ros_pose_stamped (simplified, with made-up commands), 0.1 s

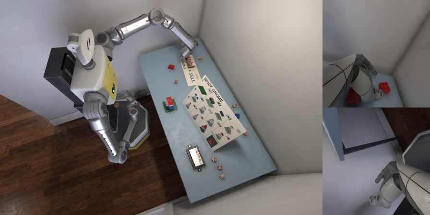R 141 91 719, -55 76 34, 21 52 -83, 26, tips 14 21 134, 16 81 135, 7 47 80, -11 44 71. L 736 479 819, 67 44 -60, 55 -84 -1, 30, tips 13 -18 134, 16 -83 135, 7 -47 80, -11 -43 71. Base. Camera 472 -629 1959, -3 41 -91, 100 -4 -5
right_pose: {position: {x: 0.1408, y: 0.0906, z: 0.7187}, orientation: {x: -0.489, y: -0.305, z: 0.055, w: 0.816}}
right_gripper: {position: 0.0262}
right_thumb: {thumb_x: 0.0138, thumb_y: 0.0212, thumb_z: 0.1339}
right_index: {index_x: 0.0161, index_y: 0.0806, index_z: 0.1352}
right_middle: {middle_x: 0.0065, middle_y: 0.0465, middle_z: 0.0798}
right_ring: {ring_x: -0.0107, ring_y: 0.0436, ring_z: 0.0709}
left_pose: {position: {x: 0.7357, y: 0.4790, z: 0.8193}, orientation: {x: -0.857, y: -0.255, z: -0.428, w: 0.130}}
left_gripper: {position: 0.0303}
left_thumb: {thumb_x: 0.0133, thumb_y: -0.0184, thumb_z: 0.1336}
left_index: {index_x: 0.0165, index_y: -0.0828, index_z: 0.1354}
left_middle: {middle_x: 0.0069, middle_y: -0.0470, middle_z: 0.0804}
left_ring: {ring_x: -0.0109, ring_y: -0.0435, ring_z: 0.0711}
base: {forward: 0.0000, left: 0.0000, turn_left: 0.000}

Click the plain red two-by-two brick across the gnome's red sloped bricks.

right_pose: {position: {x: 0.1412, y: 0.0907, z: 0.7186}, orientation: {x: -0.489, y: -0.305, z: 0.055, w: 0.816}}
right_gripper: {position: 0.0260}
right_thumb: {thumb_x: 0.0139, thumb_y: 0.0214, thumb_z: 0.1338}
right_index: {index_x: 0.0160, index_y: 0.0806, index_z: 0.1352}
right_middle: {middle_x: 0.0065, middle_y: 0.0467, middle_z: 0.0800}
right_ring: {ring_x: -0.0108, ring_y: 0.0436, ring_z: 0.0706}
left_pose: {position: {x: 0.7584, y: 0.4895, z: 0.7998}, orientation: {x: -0.858, y: -0.254, z: -0.428, w: 0.130}}
left_gripper: {position: 0.0277}
left_thumb: {thumb_x: 0.0133, thumb_y: -0.0184, thumb_z: 0.1346}
left_index: {index_x: 0.0165, index_y: -0.0818, index_z: 0.1354}
left_middle: {middle_x: 0.0059, middle_y: -0.0470, middle_z: 0.0804}
left_ring: {ring_x: -0.0109, ring_y: -0.0435, ring_z: 0.0721}
